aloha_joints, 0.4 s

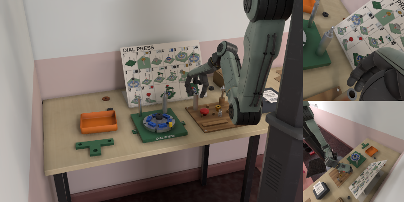R joints 30 7 109 29 -90 -46, 562 -140 877, 0 0 -100, 92 38 0, 34, tips 19 30 149, 31 83 150, 8 83 150, -13 48 80. Torso joints 678. Base. Camera -532 768 1588, 76 -45 -47, -52 -85 -1
[0.523, 0.125, 1.902, 0.508, -1.579, -0.794, 0.29, 0.019, 0.030, 0.149, 0.031, 0.083, 0.150, 0.008, 0.083, 0.150, -0.013, 0.048, 0.080, 0.678, 0.000, 0.000, 0.000]

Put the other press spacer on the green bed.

[0.521, 0.114, 1.882, 0.507, -1.547, -0.809, 0.30, 0.019, 0.030, 0.149, 0.031, 0.083, 0.150, 0.008, 0.083, 0.150, -0.014, 0.048, 0.080, 0.678, 0.000, 0.000, 0.000]
